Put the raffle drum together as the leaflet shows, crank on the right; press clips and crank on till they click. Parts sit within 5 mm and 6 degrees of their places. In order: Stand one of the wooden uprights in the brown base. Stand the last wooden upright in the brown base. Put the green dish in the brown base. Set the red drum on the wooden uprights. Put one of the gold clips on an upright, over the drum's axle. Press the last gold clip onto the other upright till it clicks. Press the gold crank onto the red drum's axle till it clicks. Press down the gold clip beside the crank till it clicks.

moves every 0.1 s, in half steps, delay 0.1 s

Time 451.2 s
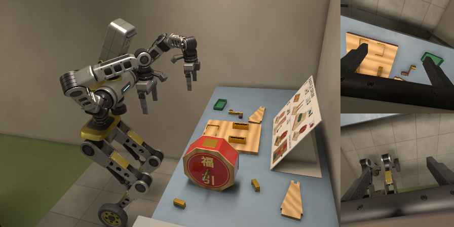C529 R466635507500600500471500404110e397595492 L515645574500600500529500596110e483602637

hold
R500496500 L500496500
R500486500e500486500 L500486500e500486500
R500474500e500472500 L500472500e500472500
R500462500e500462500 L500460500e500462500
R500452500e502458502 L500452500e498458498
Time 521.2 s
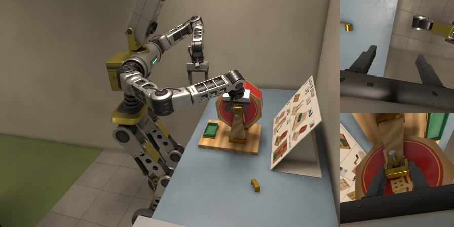C529 R561654517518586547406500535043e482613471 L525657603498600501406498534078e531588673

R500528498
R498536498e500506500
R498538498
R498536498
R498524498
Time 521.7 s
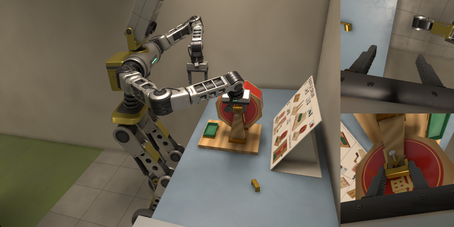C529 R562654517519585549406501535043e482613471 L524657603499600501406498534078e531588673

R498510498
R500500500
R500490500
hold
R500492500
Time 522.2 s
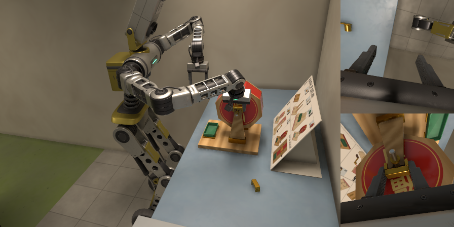C529 R561653517517587547406500535043e483612471 L525657603498600501406498534078e531588673

hold
hold
hold
R500500500500500500523
hold
hold
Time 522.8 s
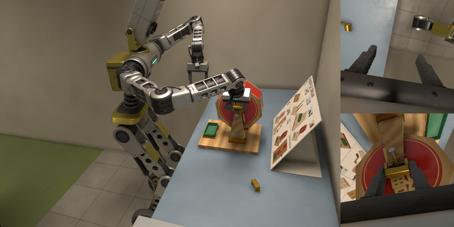C529 R561652517517586547406500535066e483612471 L525657603498600501406498534078e531588673

R500502500
R500498498
R496478487
R492458472500502500504
R490464450500510500500
R493484432500522500500
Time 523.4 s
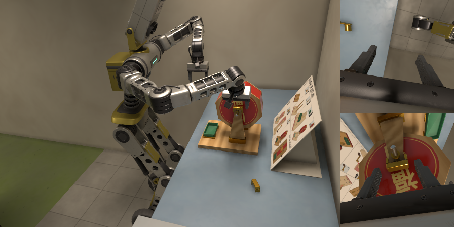C529 R561647512518586547407500536070e480609469 L525657603498600501406498534078e531588673

R501512423500530500500
R505536424500536500500
R507548422500538500500
R507550422500538500500
R505548422498538500500
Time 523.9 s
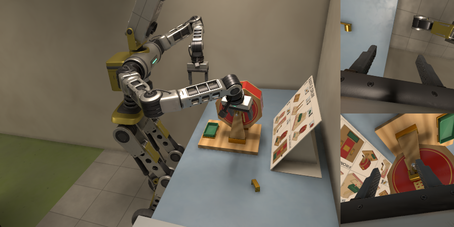C529 R561653492531586540422500562070e472612465 L525657603498600501406498534078e531588673

R505548422498538500500
R505548422500538500500e483506493
R507548422500538500500
R505546420500538500500
R505548422500538500500
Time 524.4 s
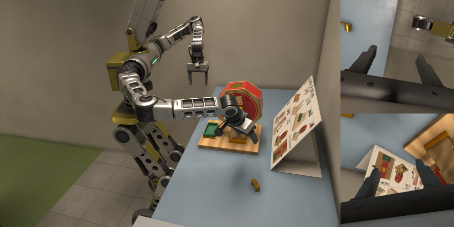C529 R563666471543587526448500586070e468615463 L525657603498600501406498534078e531589673

R505548422498538500500
R505550424498536500500
R504554426500534500500
R503560434500532500500
R501558456498522500500
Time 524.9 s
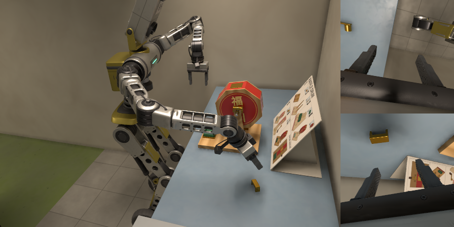C529 R564680450549587511480499598070e470620465 L525657603498600501406498534078e531589673

R500552478498512500500
R501530492
R500510498
hold
hold
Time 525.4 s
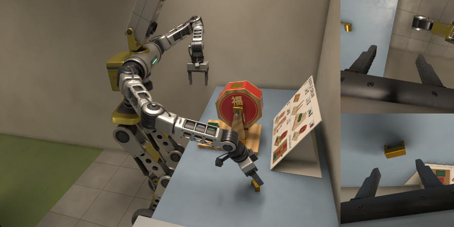C529 R564689446550587506488500599070e471623466 L525657603498600501406498534078e531589673

R500516500
R500534502
R502544502
R502542500
R500538500
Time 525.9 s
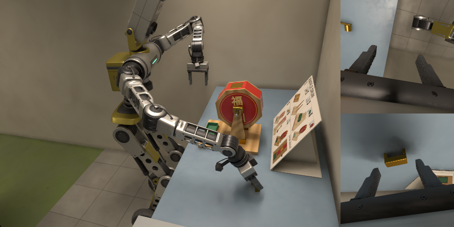C529 R565697446549587506488500599070e473627468 L525657603498600501406498534078e531589673

R500532502
R500520500
hold
hold
R500500500500500500460
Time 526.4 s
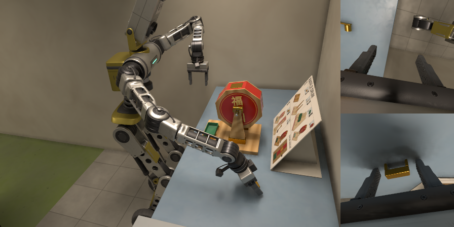C529 R565701446550587506487500599070e475630469 L525657603498600501406498534078e531589673

R500500500500500500460
R500500500500500500460
R500500500500500500490
R498500500500500500490
R498500500500500500490
R500500500
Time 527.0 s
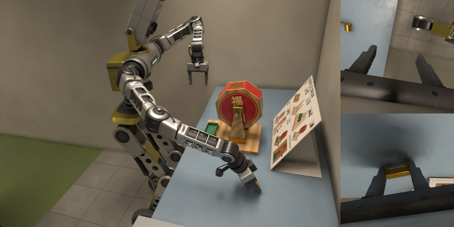C529 R564701446550587506488500599043e474630469 L525657603498600501406498534078e531589673

hold
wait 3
R500476500
R500454500
R500444500
R500452500
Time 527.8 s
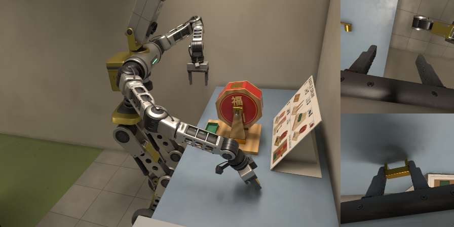C529 R565695446550587506488500599043e472626467 L525657603498600501406498534078e531589673

R500470500
hold
R500498500
hold
B501500501
B501500511
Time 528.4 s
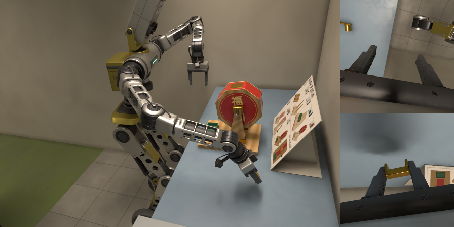C529 R565690446550587506487500599043e472624466 L525657603498600501406498534078e531589673

B502500525
R502500502 L500500502 B503500535
R502500502 B503500531
B502500516
hold
